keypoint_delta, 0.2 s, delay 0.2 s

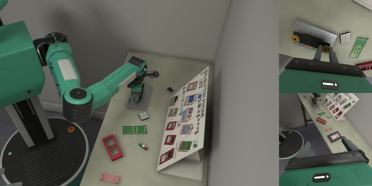R -401 829 365, 64 61 47, 75 -37 -55, 110. L -8 1062 898, 0 100 1, -3 1 -100, 24. Base. Camera 1126, 0 76 65, 100 0 0

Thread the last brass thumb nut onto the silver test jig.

R500500500 L501502500473499523524499477 B500500500
